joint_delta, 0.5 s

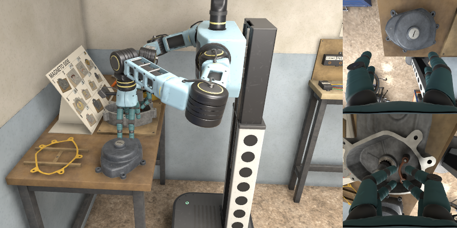R joints 68 25 -81 121 -119 98 80, 369 -17 929, 20 4 -98, -96 -19 -20, 15, tips 19 -14 130, 19 18 130, -19 15 131, -19 -15 131. L joints 83 88 -74 132 -84 97 -45, 344 318 1018, 0 0 -100, 0 -100 0, 112, tips 19 66 131, 19 -66 131, -19 -66 131, -19 66 131. Torso joints 707. Base. Camera 157 1164 1520, 5 -88 -47, -100 -6 0

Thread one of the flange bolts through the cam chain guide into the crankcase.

R505498506503507506502500t500498501i500497501m500502500r500500500 L501500501500502502501500 B500500500
